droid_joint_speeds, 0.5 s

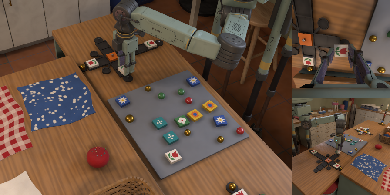R joints -34 103 80 104 75 97 115, 679 -163 64, 1 1 -100, 13 99 1, 39. Torso joints 553. Camera 1446 625 1054, -52 -45 -73, -70 72 5

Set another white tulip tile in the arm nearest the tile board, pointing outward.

[0.09, -0.05, 0.05, 0.08, 0.06, -0.05, 0.09, 0.75, 0.000]
